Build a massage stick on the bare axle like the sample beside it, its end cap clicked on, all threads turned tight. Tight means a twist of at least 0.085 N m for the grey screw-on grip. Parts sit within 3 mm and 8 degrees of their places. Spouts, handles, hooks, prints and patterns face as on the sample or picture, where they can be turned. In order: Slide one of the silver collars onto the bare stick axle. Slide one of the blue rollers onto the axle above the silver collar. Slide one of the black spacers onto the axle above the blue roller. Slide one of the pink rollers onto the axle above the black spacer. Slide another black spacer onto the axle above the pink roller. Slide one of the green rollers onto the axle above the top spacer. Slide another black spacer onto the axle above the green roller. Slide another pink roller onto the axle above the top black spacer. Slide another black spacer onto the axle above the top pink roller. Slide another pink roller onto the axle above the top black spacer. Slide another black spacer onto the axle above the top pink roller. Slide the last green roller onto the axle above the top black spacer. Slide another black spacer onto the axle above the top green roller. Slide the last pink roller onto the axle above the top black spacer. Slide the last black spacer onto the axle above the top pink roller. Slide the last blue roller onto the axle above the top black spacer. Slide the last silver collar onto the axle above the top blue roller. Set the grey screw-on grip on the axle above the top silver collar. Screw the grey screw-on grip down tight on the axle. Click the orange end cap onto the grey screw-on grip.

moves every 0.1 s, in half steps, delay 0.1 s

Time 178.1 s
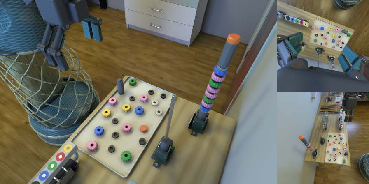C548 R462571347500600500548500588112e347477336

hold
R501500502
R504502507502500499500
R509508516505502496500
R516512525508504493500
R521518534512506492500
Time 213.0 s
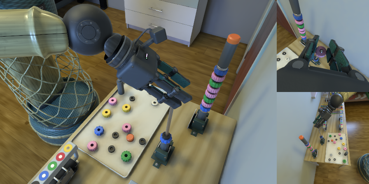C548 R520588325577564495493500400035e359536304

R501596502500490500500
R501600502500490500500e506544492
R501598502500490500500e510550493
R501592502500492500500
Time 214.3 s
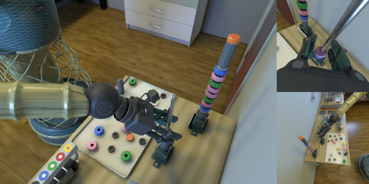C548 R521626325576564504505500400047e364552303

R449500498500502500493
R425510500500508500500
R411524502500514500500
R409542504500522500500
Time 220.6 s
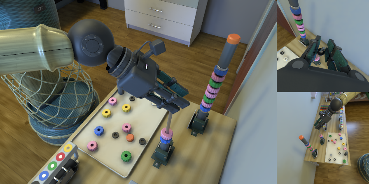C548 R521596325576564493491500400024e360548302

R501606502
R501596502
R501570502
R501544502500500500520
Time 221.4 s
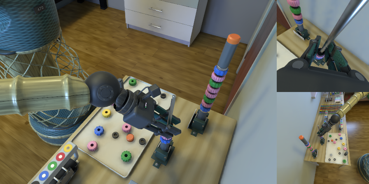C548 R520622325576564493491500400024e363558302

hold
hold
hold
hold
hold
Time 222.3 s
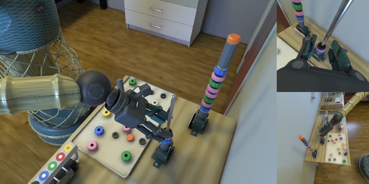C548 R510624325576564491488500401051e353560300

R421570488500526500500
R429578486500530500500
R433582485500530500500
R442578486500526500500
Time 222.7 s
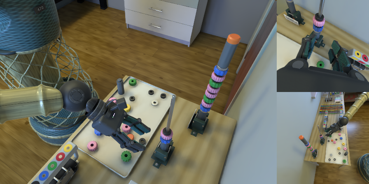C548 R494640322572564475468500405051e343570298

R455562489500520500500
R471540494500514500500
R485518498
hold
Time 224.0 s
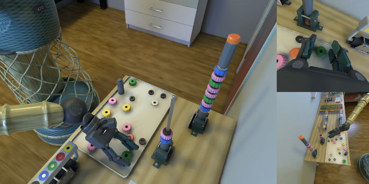C548 R487657320569564468458500409051e342578299

R501500502500500500479
hold
hold
hold
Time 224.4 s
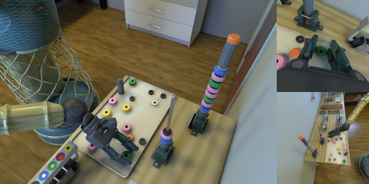C548 R487658320569564468458500409036e342578299

R500494500
R500474500e494496500
R505446503500498500490
R512418505500494500500
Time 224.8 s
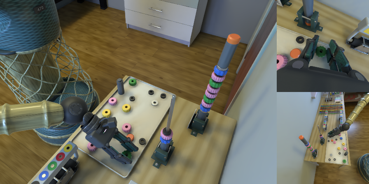C548 R487654320569564468458500409035e341577298

R521400506500490500500
R526394509500488500500
R528392510500488500500
R528392510500488500500e504458501
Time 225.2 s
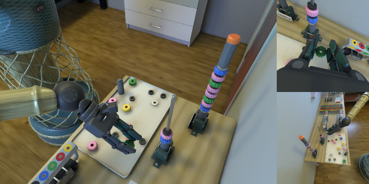C548 R492632321572564473465500406035e341566298

R530394510500486500500e507460502
R530396508500486500500e509456503
R530394508500486500500e512456505
R530392510500486500500e509458503
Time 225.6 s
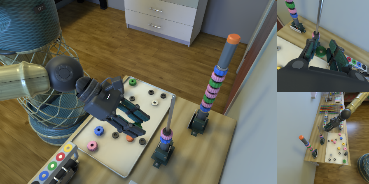C548 R499609323574564481474500403035e342556299

R531394512500486500500e516458506
R534396509500486500500e523458508
R540402509500488500500e528460508
R556418504500488500500e547466511
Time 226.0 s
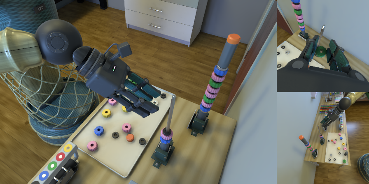C548 R506586325576564489485500401035e347547300

R568440503498490499500
R563472500
R546494499499498498500
R522500498
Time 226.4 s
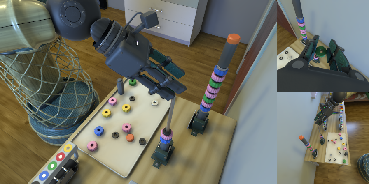C548 R519576325576564493491500400035e358543303

hold
hold
hold
R501510502
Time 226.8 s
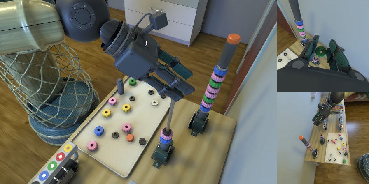C548 R520576325577564493491500400035e359543303

R501520502
R501530502
R499542502501498502500
R499564502501492502500
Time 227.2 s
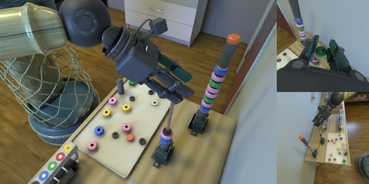C548 R521581325577564493491500400035e359545302

R501584502500486500500e496542493
R501600502500484500500e496548493
R501606502500482500500e498548494
R501600502499482498500
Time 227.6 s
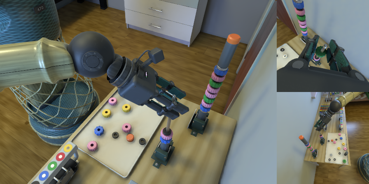C548 R521601325576565501502500400035e359555301

R501590502500486500500
R501568502500490500500
R500542500500494500512
R498518501
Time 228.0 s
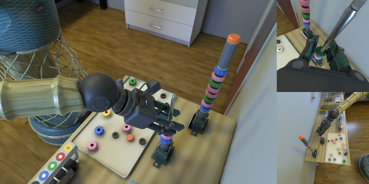C548 R521618325576564509512500401035e360561301

R499506502
hold
hold
R500498500
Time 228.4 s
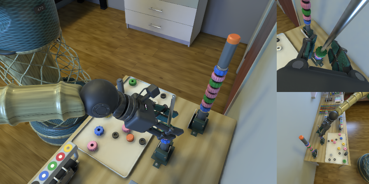C548 R520620325576564509512500401047e360561301

hold
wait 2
R475498499
R445500498500502500492
R422514505500504500500e425512487
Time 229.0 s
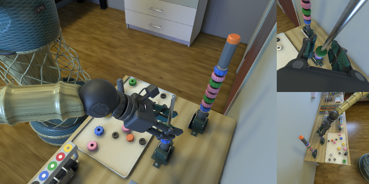C548 R517620325576564509512500401047e354561300

R412534518500508500500
R415556530500510500500
R420564539500512500500
R423568542500514500500
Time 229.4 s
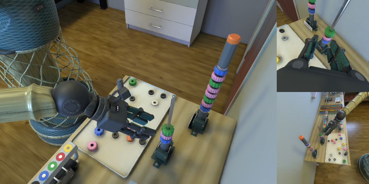C548 R498628329577564504505500400039e339567298

R425570541500514500500e450550500
R429568540500512500500
R434564539501512502500
R450548530500510500500
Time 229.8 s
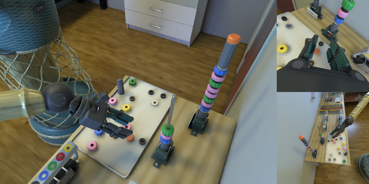C548 R482643338577564496495500400039e328576298

R467532522
R484516511
hold
R500500500501500502500
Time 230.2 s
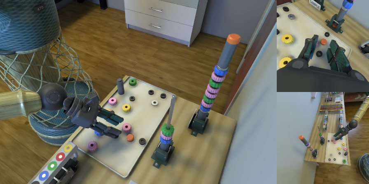C548 R475649342577564493491500400039e326579298

hold
hold
R501520502
R502538501
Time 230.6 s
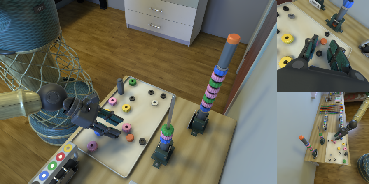C548 R475650342576564493491500400039e326579299

R502540501
R500530500
R501516502
hold
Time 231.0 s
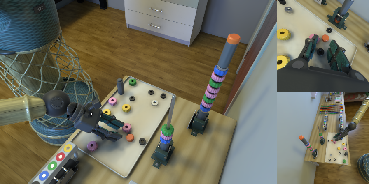C548 R476658342576564493491500400039e328582299

hold
R500498500500500500479
hold
hold
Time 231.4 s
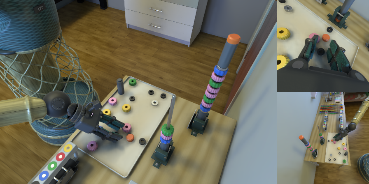C548 R476658342576564493491500400027e328582299

R501500502
R501496502
R501476502500500500491
R506452498
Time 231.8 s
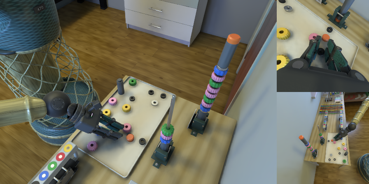C548 R476657342576565493491500400024e328581299

R517428493e499478498
R528412488e503472497
R533406486e511462497
R537404485
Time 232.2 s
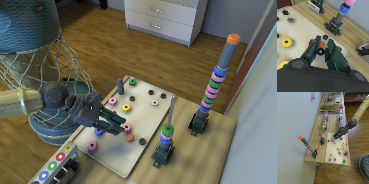C548 R480641340576564494491500400024e329575298

R541406484
R541406484
R540406482
R540406482
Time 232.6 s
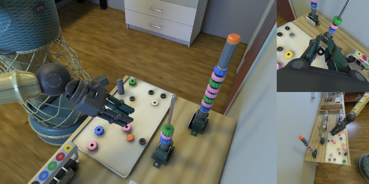C548 R489620336576565494491500400024e334565298

R543408483e530472502
R541408484
R540410482
R542408481
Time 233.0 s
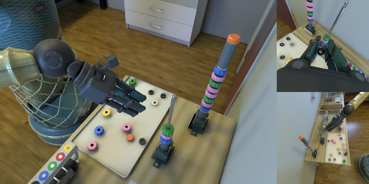C548 R498600332576565494491500400024e340558298

R545410482499502498500
R551416483
R562432483
R569450486e564482512
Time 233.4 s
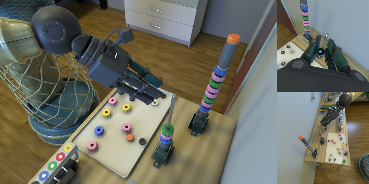C548 R508581327576564493491500400024e350550300

R558476491e551492510
R541494496e538498507
R520498498
hold
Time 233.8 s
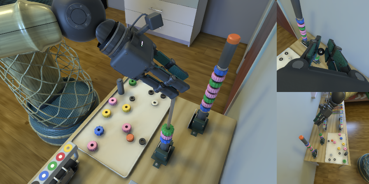C548 R520576326576564493491500400024e359549302

hold
hold
R502510501
R504518499
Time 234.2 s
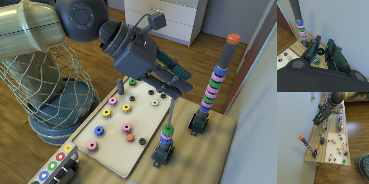C548 R520577325577564493491500400024e359549302

R502528499
R500536500
R501556502
R501576502
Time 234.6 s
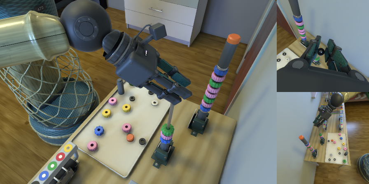C548 R520584325577564493491500400024e359552302

R501592502e501542496
R501596502e503544497
R501592502e501538498
R501582502e504536499
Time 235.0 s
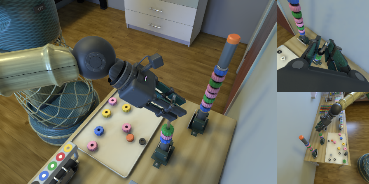C548 R520604325576564493491500400024e360561301

R501560502
R500538500500500500520
R499516502
hold
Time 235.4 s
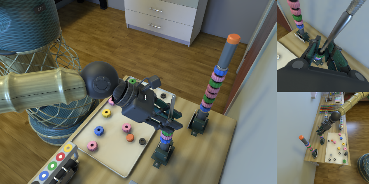C548 R520616325577564493491500400034e360565301

hold
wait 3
R500498500
hold
R500498500
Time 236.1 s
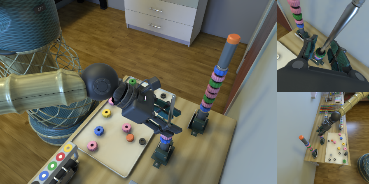C548 R520616325577564493491500400044e360564301

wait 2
R478498502
R452498508498500501507
R434506524
R427518543500502500500
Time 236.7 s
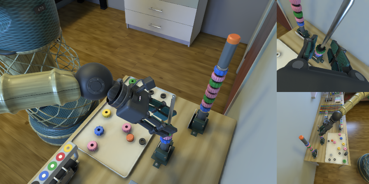C548 R513616326576564492491500400051e352564299

R432532558501504502500e456524492
R439540568501504502500
R445546575500504500500
R450546578500506500500
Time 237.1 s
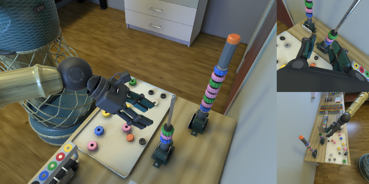C548 R499623339576564490488500401051e345570298

R450546578500506500500
R450548576500504500500
R450546576500504500500e501538502
R450546576502506501500
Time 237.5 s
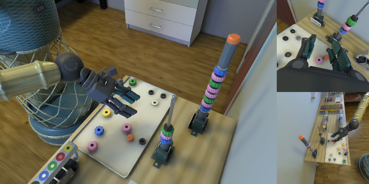C548 R487633356576564487484499401051e344577299

R450548576502506501500
R450548576500506500500
R453544573
R457540565500504500500
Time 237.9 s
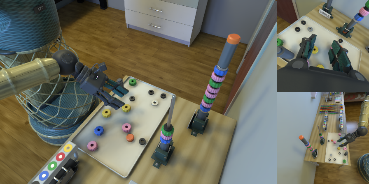C548 R476643372575564484479500402051e348585300

R467532550
R479522534
R491510517e506516505
R497502505
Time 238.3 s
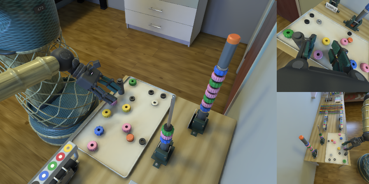C548 R470649382575564483478500403051e351590301

hold
hold
R500518500
R500536500
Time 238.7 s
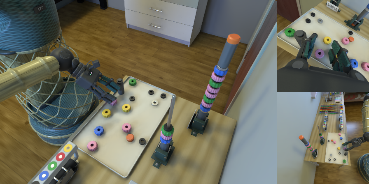C548 R469650382575564483478500403051e350591301

R501540502
R501530502
R501516502
hold
